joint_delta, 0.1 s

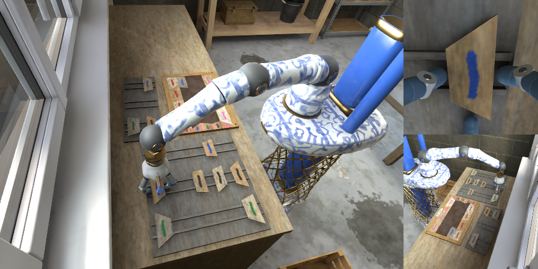R joints -16 75 -3 43 4 63 43, 679 162 16, 0 1 -100, 87 -49 0, 62, tips 0 -36 147, 33 19 146, -37 21 146. Torso joints 577. Base. Camera 702 587 781, -23 -61 -76, -96 25 10

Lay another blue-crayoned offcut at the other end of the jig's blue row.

R500500500501500499500499t500502500i498499500m500500500 B500500500
